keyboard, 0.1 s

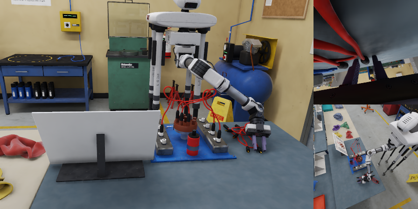R 522 590 1081, -10 60 -79, 99 1 -12, 32. Base. Camera 605, 1 33 94, 100 -4 0

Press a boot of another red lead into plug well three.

> x32
